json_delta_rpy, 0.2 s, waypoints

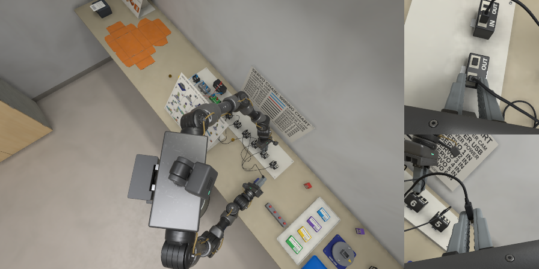R 538 116 970, 65 76 0, 39 -34 85, 8. L 586 343 850, 34 -34 -87, -71 -71 0, 19. Base. Camera 87 -95 2284, 2 33 -94, 99 11 6

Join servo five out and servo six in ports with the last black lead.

{"right": {"position": {"x": 0.1, "y": 0.1, "z": -0.2}, "grip": 0.00}, "left": {"position": {"x": -0.7, "y": 0.1, "z": -0.5}, "grip": 0.21}, "base": {"forward": -0.1, "left": 0.0, "turn_left": 0.0}}
